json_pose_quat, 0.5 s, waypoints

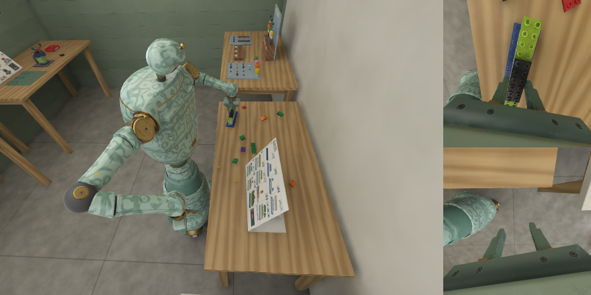R 282 -432 177, 0 0 -100, 48 -88 1, 50. L 221 501 80, 1 0 -100, 99 11 1, 33. Base. Camera 582 -706 1087, -24 62 -74, 95 32 -3
{"right": {"position": [0.282, -0.432, 0.177], "rotation": [0.003, 0.969, 0.246, 0.002], "gripper": 0.050}, "left": {"position": [0.221, 0.501, 0.080], "rotation": [0.005, 0.666, 0.746, 0.005], "gripper": 0.033}, "base": [0.000, 0.000, 0.000]}

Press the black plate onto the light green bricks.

{"right": {"position": [0.282, -0.432, 0.178]}, "left": {"position": [0.221, 0.500, 0.093], "gripper": 0.041}}
